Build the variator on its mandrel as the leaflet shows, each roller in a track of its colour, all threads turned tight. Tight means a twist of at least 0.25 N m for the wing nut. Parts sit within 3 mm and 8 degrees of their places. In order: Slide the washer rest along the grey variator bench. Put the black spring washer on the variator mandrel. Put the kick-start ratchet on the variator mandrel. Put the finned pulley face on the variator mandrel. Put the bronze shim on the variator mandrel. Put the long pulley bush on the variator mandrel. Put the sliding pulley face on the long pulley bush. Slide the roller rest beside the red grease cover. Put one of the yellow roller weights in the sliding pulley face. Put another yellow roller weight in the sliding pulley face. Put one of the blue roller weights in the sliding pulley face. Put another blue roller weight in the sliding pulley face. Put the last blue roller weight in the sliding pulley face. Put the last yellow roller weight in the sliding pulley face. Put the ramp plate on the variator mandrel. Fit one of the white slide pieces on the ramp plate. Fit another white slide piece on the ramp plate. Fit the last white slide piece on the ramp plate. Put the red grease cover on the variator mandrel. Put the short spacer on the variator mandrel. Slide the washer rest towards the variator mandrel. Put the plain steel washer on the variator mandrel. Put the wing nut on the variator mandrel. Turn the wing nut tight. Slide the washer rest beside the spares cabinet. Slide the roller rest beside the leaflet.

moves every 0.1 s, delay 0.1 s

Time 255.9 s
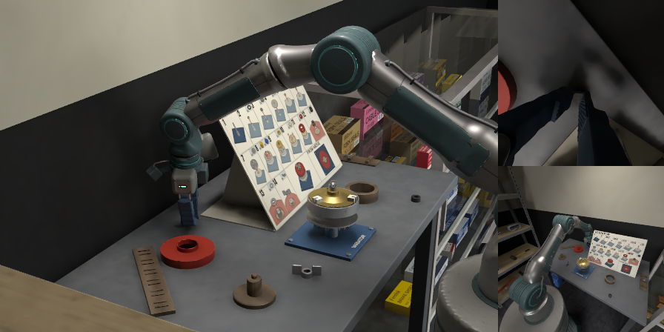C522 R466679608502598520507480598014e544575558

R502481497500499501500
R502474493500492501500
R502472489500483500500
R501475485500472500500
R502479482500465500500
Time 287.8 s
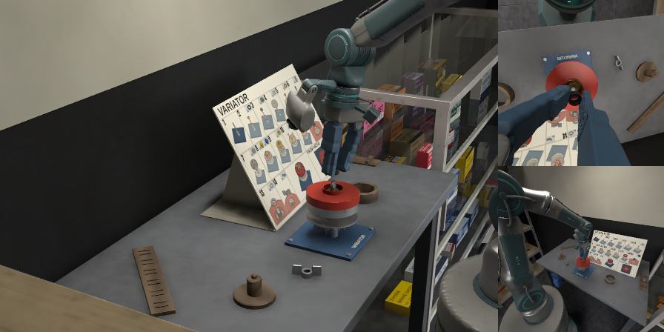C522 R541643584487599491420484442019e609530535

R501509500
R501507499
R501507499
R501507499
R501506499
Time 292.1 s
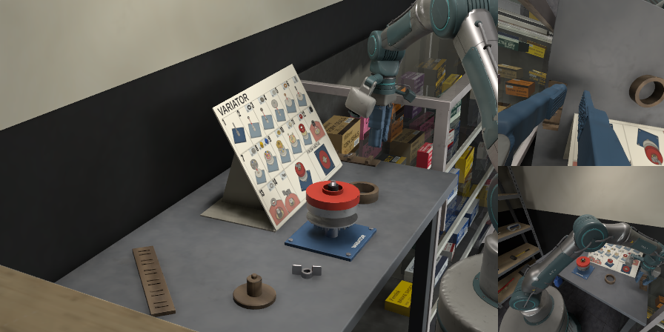C522 R581665682495600497452494413025e604565599

R491519515502497500500
R492514509
R496507504
R499501500501500500500
hold
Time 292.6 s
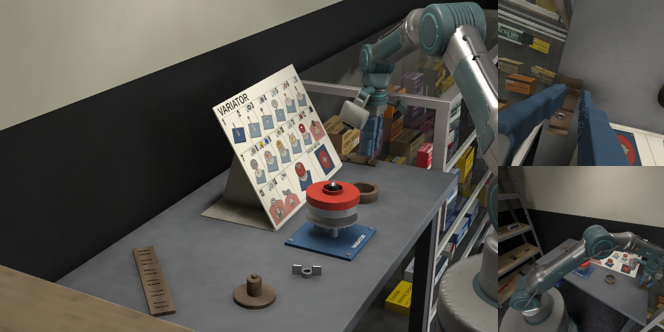C522 R578673688495600498455496411025e602572604

hold
R500499499
hold
hold
R499498498
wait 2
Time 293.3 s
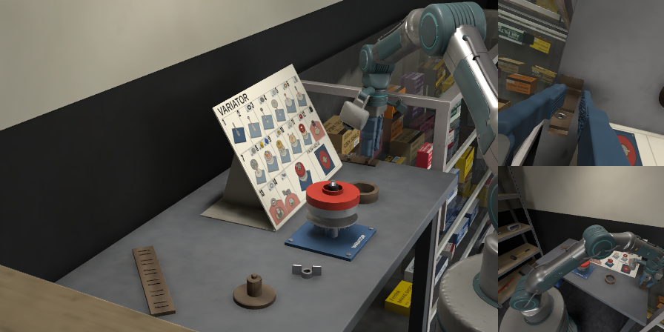C522 R578673688495600498455496411025e602571604

hold
R500499499500500500523
hold
hold
R500498498
hold
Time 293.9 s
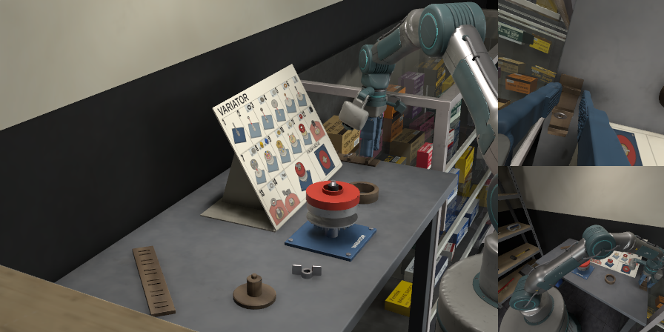C522 R577673688495600498455496411044e602571604

hold
R500499499
R500504499
R500509498
R500511498
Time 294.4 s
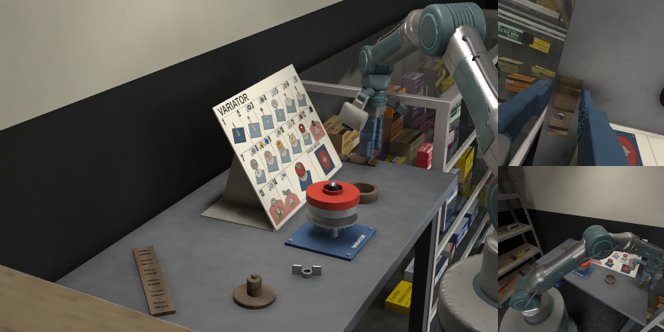C522 R577675688495600498455496411048e602572604

R500509498
R500508499
R500507499
hold
hold
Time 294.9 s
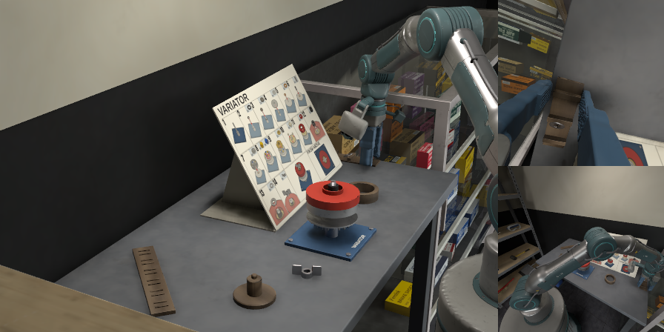C522 R577680688495600498455496411048e602574605

hold
R501499499
hold
hold
R500498499
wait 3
R500498499500500500490
hold
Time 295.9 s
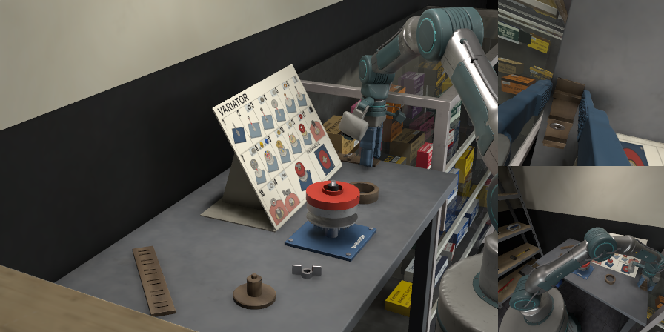C522 R578680688495600498455496411048e602574605

hold
hold
hold
R500499499501500500494
hold
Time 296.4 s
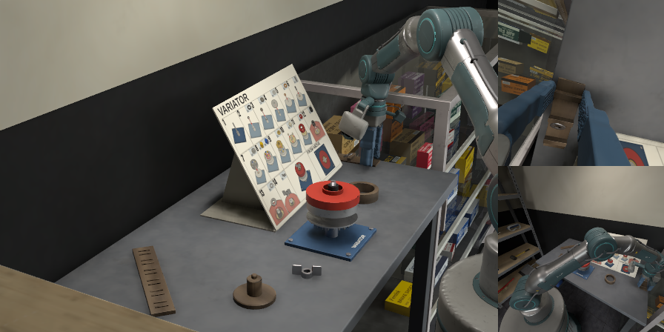C522 R577680688495600498455496411043e602574605

R500498499500500500500
R500497499
hold
R500496498
R500497498
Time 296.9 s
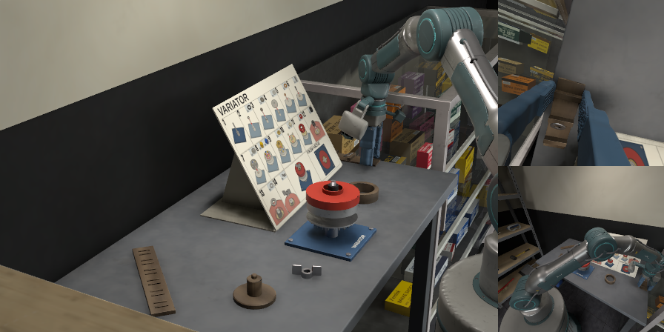C522 R577679688495600498455496411043e602574605

hold
hold
R504498496
R508498493
R512498491
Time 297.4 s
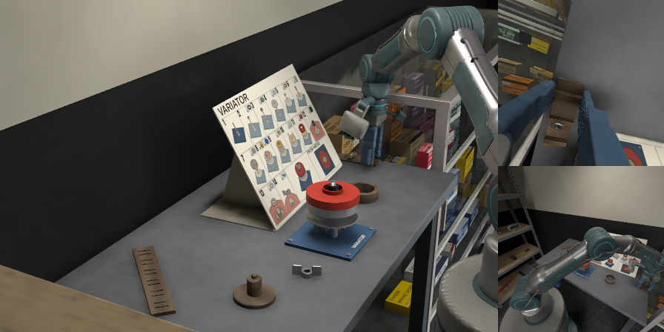C522 R578679688495600498455496411043e602573605

R514498490
R515498488
R516498487
R516497487
R515498487
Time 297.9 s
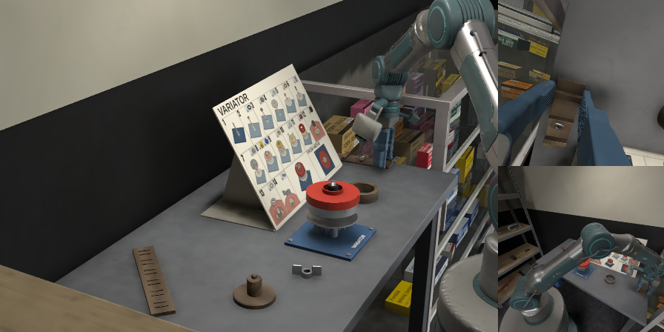C522 R586679682495600498455496411043e606568602

R512498486
R511499485
R508498484
R506498484
R504498484
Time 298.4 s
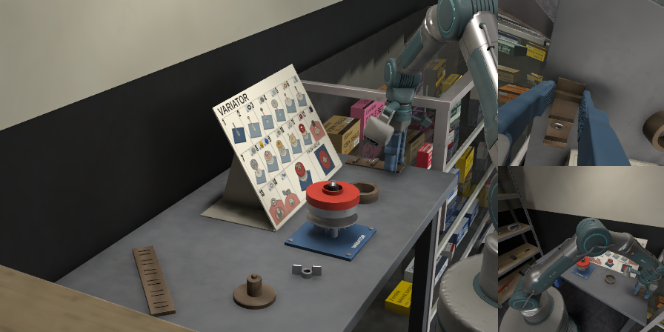C522 R591679675495600498455496411043e609562598

R504498485
R503498488
R501498491
R500499495
hold
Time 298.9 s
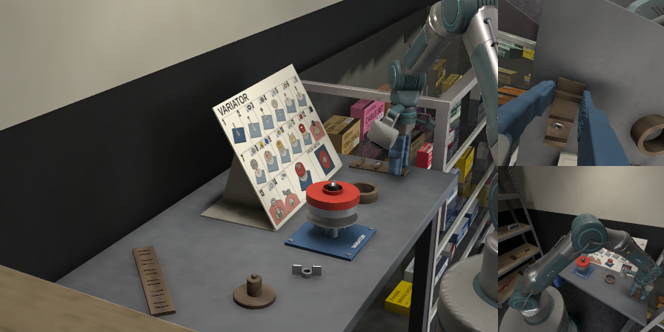C522 R593679669495600498455496411043e610558594

hold
R500499499
R500500498
R500501498
R500501499
R500501499
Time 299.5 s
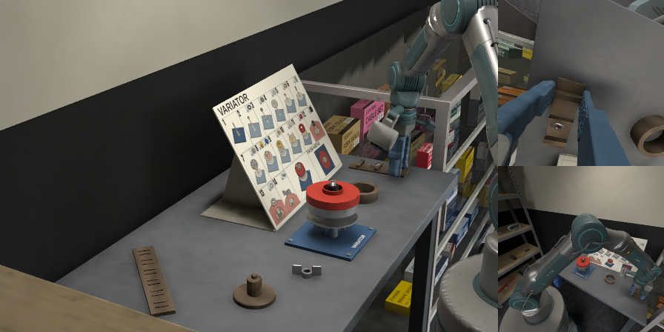C522 R593680669495600498455496411043e610559594

R500498499
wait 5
R500499499500500500510
R500499499500500500505
hold
hold
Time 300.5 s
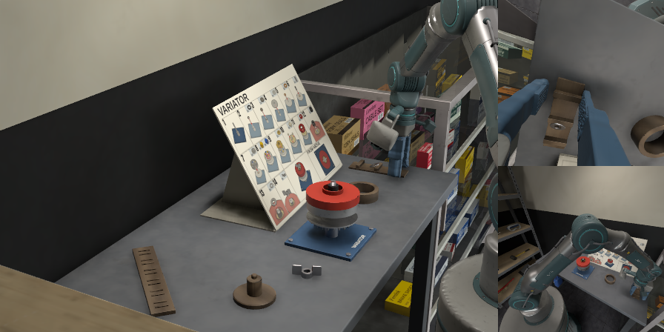C522 R593680669495600498455496411050e610559594

hold
hold
hold
R500499498
R500499497
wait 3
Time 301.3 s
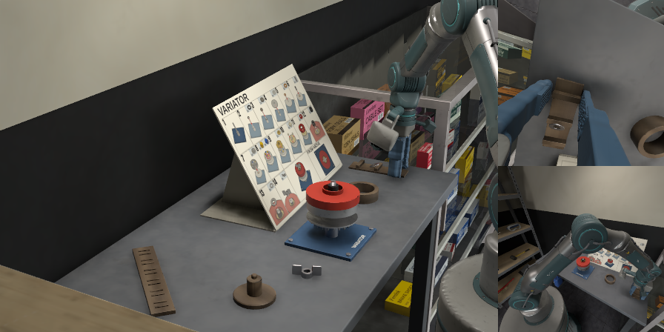C522 R593680669495600498455496411048e610559594

R500491499
R499484499
R493482503500500501500
R486486508498500503500
R480493513496500504500
R478497514496500505500
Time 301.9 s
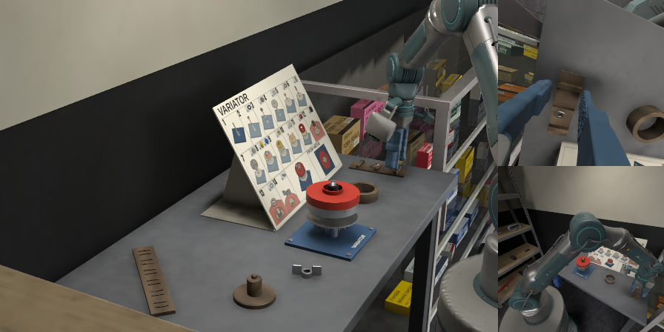C522 R590674671493600497455494411048e609558594

R477498514496501506500
R477497514497501506500
R481498511497500504500
R486499508498500503500
R492498504
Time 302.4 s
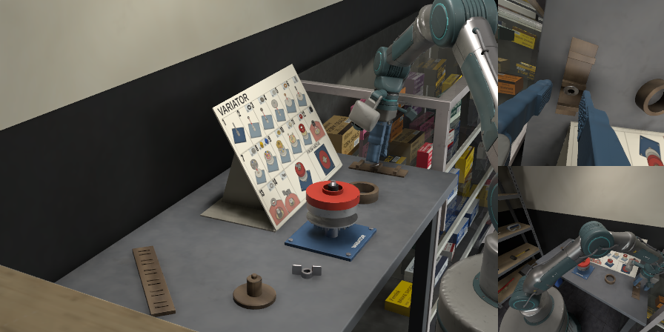C522 R579673679485598490455484412048e606567601

hold
hold
hold
R500499499500500500483
hold
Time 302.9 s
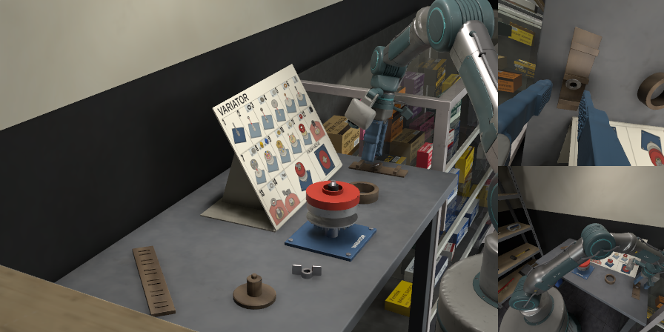C522 R577673680483598489455483412048e606569602

hold
hold
R501499498
R500503498
R500507499
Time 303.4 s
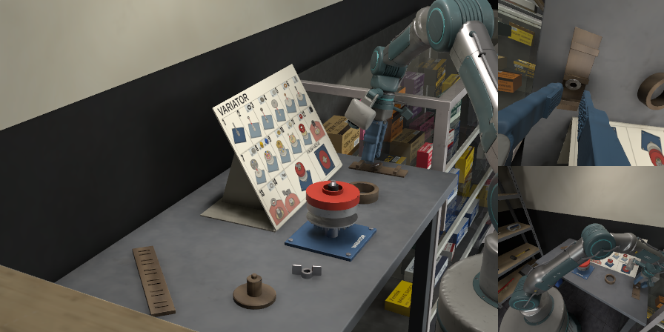C522 R577674680483598489455483412031e606569603

R499509499
R500508499
R500505498
R501504498
hold
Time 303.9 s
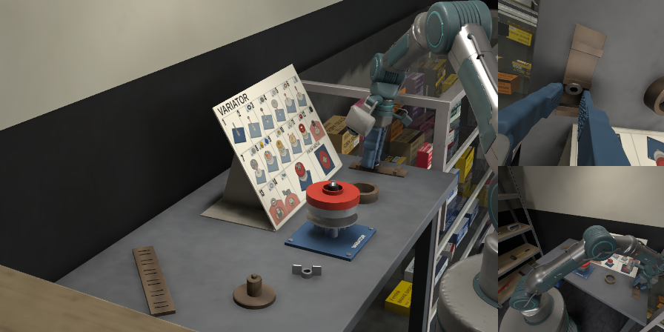C522 R577678680483598489455482412031e605571604

hold
hold
R500499499500500501495
hold
hold
hold
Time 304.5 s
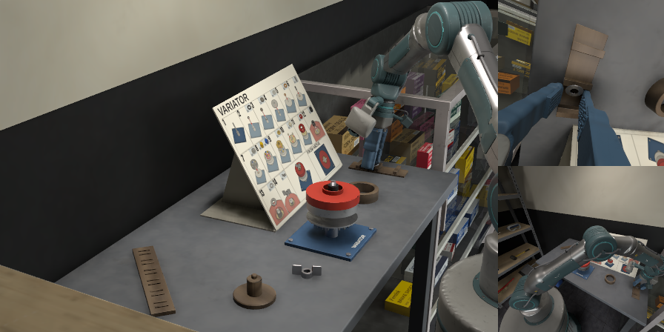C522 R577679680482598489455482412027e606571604

hold
hold
R500498498501500500490
hold
hold
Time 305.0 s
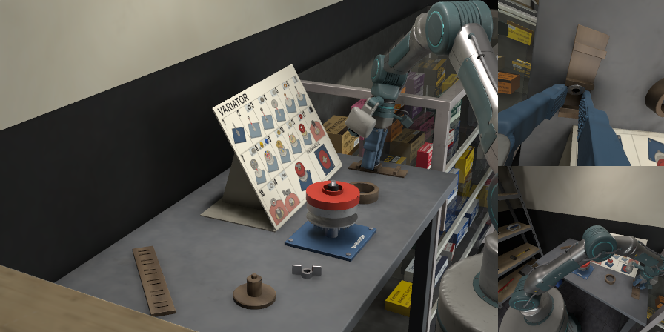C522 R577679680482598490455483412024e606571604

hold
R500496499500500500491
R499491499
R499488499
R499488499
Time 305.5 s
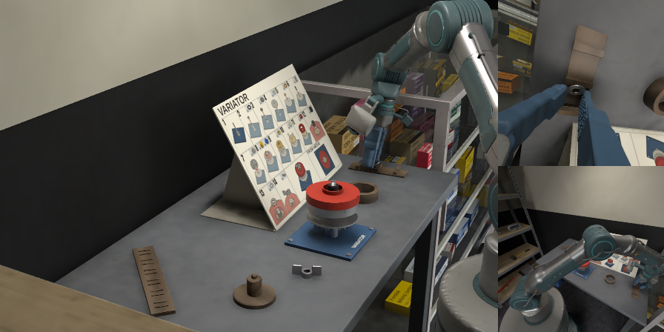C522 R577677680482598490455483412024e606570603

R500491499
hold
hold
hold
R500491499500500500506
R500483498
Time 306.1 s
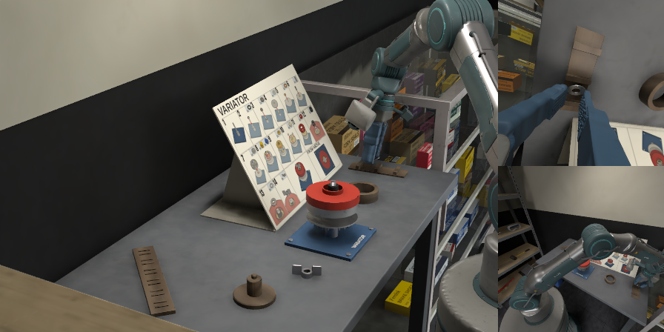C522 R577674680482598489455482412024e606569602

R500473496
R498467491500499500500
R495466480501497502500
R493470469501494504500
R492474460501493505500
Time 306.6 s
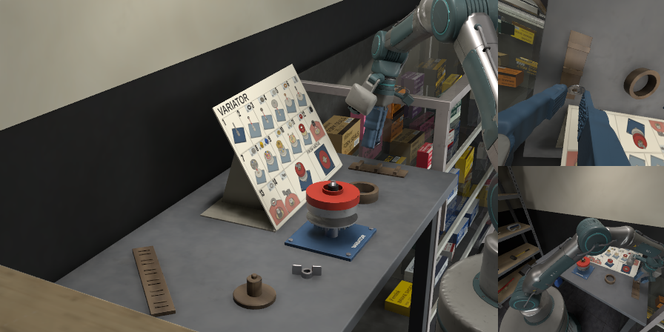C522 R576662677482598490457483411024e606562597

R491476457501492506500
R490477455501492506500
R489478454501492506500
R489478454501492506500
R490479455501492506500
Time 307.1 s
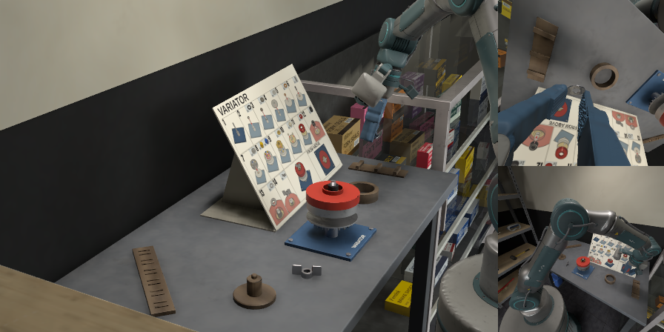C522 R570650655473596490471482406024e608546578

R489480455500492507500
R488483456500492507500
R487486457500492506500
R486489458500493505500
R485492459499493505500
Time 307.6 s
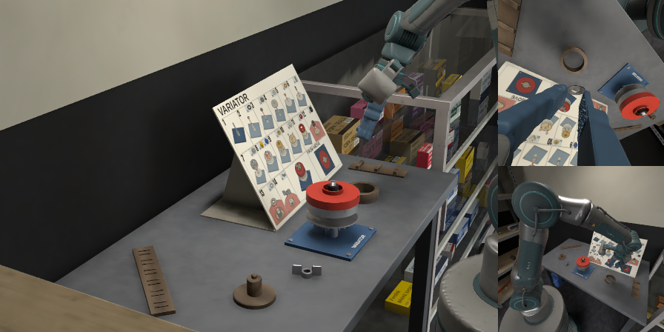C522 R564641633464593488487482403024e611536560

R484495460499493506500
R484497462499494506500
R484499464499494505500
R485500465499494505500
R484501466499494505500
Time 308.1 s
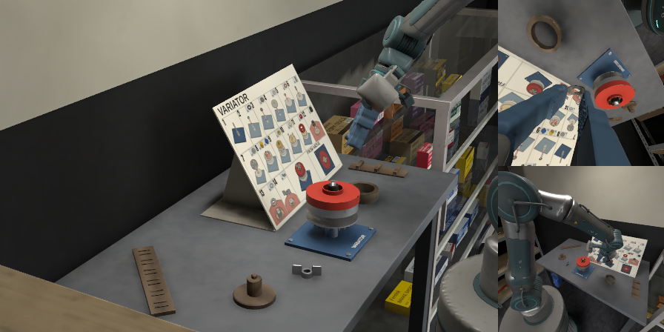C522 R555639613458589483499481402024e612532548

R485501466499494505500
R485501466499494504500
R485501466499495505500
R484501466499495505500
R485501467499494505500
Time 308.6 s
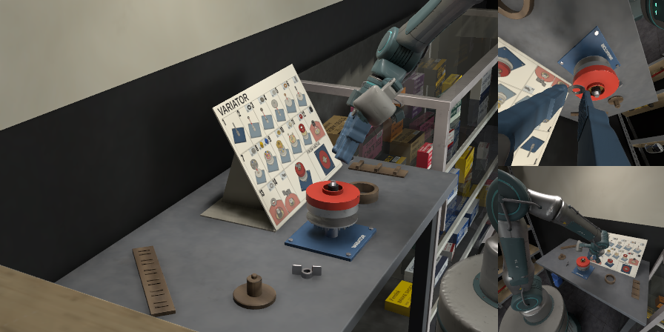C522 R547640596453585478511481403024e613530541

R486501470499495504500
R490500477499496503500
R494500484499497502500
R497499492
hold
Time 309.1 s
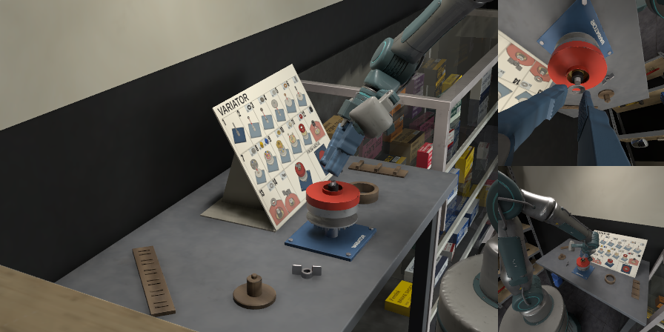C522 R540641583450582473520480404024e613529537

R501499499
hold
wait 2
R500502499499500501500
R499506499497500502500
R498508499497500502500
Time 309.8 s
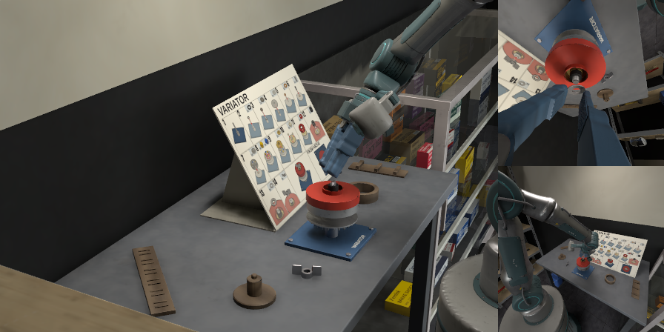C522 R540641582449581472520480404024e613530537

R498507499498500502500
R500505498499500501500
R501505499
R501505499
R500504499
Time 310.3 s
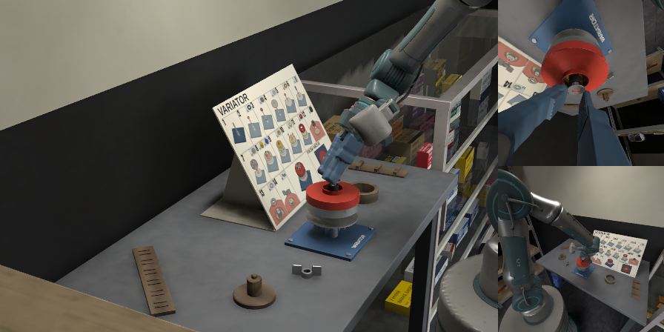C522 R539645582447579469521477405024e610531542

hold
hold
hold
R501499500500500500510
R501499500500500500505
hold
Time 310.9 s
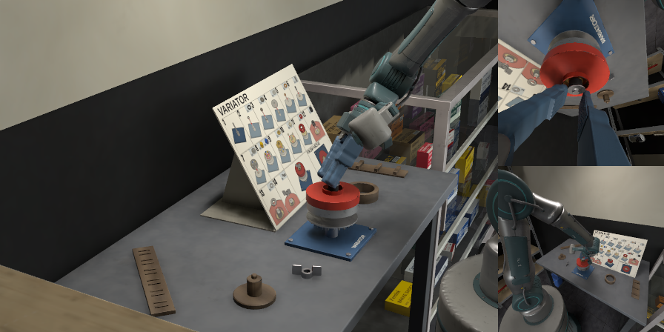C522 R539647582447579469521477405025e610531543

R500499499
hold
R500499498
R501499498
hold
hold
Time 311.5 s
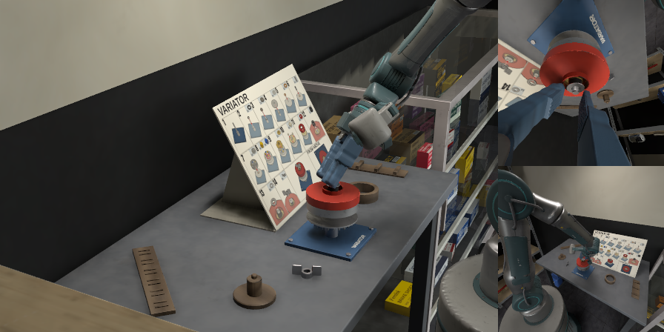C522 R539647582447579469521477405029e610531543

hold
R501492498500500500532
R500486495501499499500
R499486484503493497500
R497492471506486494500
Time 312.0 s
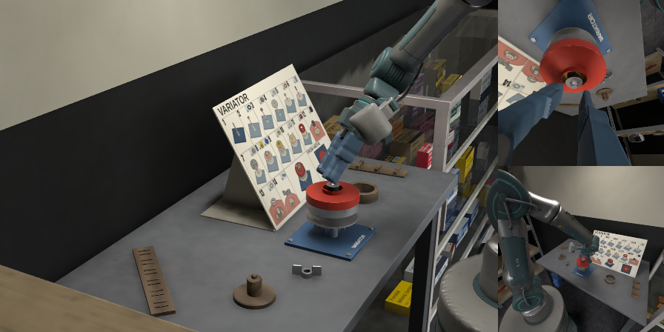C522 R539643581448580469522477405039e611530540

R496501462509481491500
R495508458510477490500
R496512460511476491500
R496514465512475492500
R498516469512475493500
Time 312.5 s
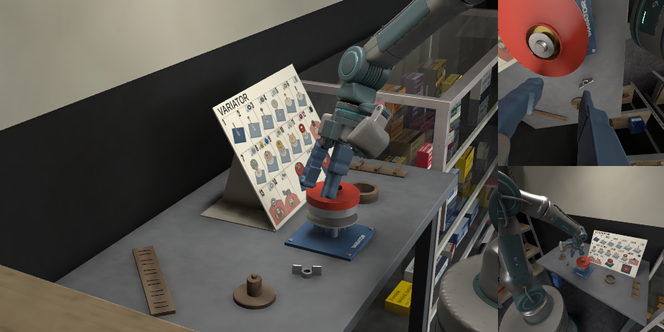C522 R536646562474592470553487416061e611529533

R498517473511475494500
R498519478511475495500
R499520481511474496500
R499521485511474498500
R499522488511474499500
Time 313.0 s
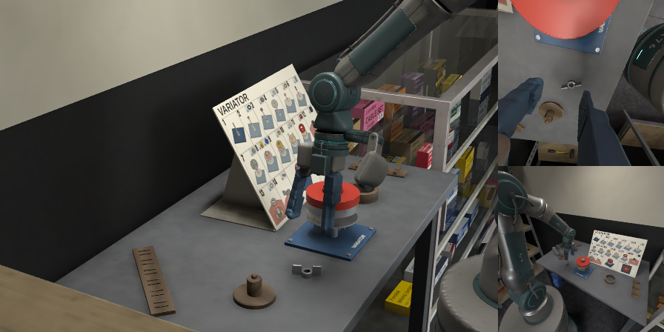C522 R535658549496599485587496451061e602530531

R500524492511475499500
R500525495510476500500
R501520497507481500500
R501513499505487501500
R501506500502493501500
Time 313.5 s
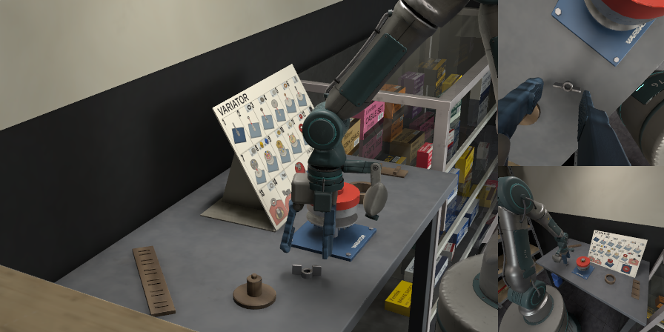C522 R534669547500600498599499485061e595532531

hold
R501499500500500500500
hold
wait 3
R502499500
R503499501
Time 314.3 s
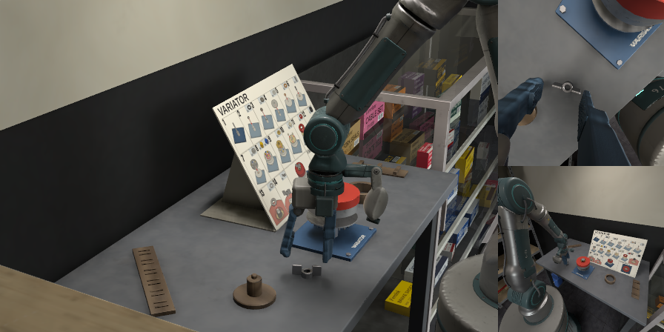C522 R534670547500600500599500488061e594532531

hold
hold
hold
R500505499500502500500
R500511499500503500500
R500517499
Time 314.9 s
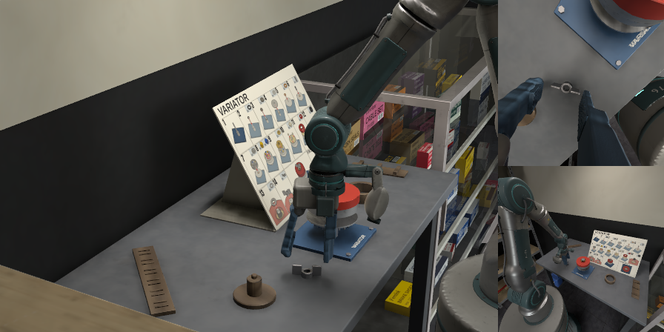C522 R534672547500600500599500487061e591533531

R501517500500501500500
R502515500
R502510500
hold
R501500500
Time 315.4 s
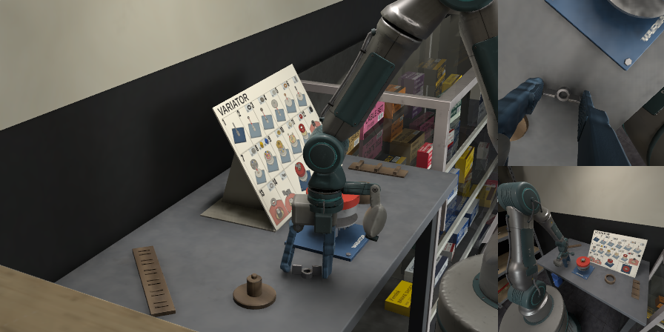C522 R534679547500600500599499485061e586535533

hold
hold
R501499500500500501460
R501499500500500500460
R501499500500500500460
hold
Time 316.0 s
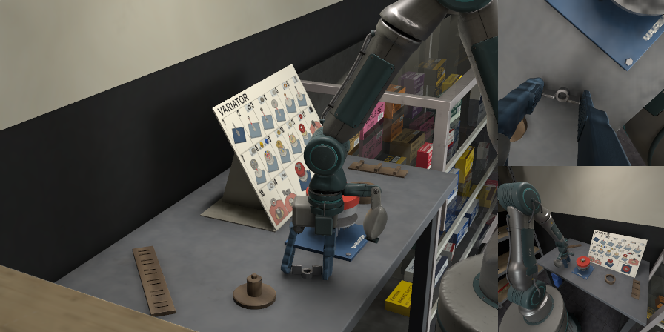C522 R534679547500600500599500485057e585535533

R501499500500500501490
R501499500500500500490
R502494500500500500490
R502486500
R503475505
